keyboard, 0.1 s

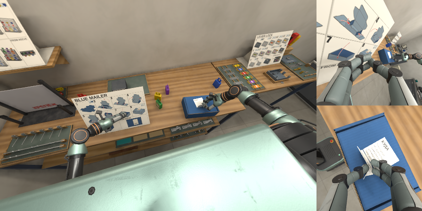R 344 671 404, -42 89 16, 24 -6 97, 4, tips 0 -9 143, 12 11 146, -12 13 146. L -210 578 281, 61 41 67, 68 -71 -18, 0, tips 0 5 145, 12 -3 146, -12 -3 146. Base. Camera 770, 0 86 51, 100 0 0

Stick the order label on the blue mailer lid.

R> a1 k1 q2 l3 z16 thumb 0 -3 0 index 0 1 0 middle 0 2 1
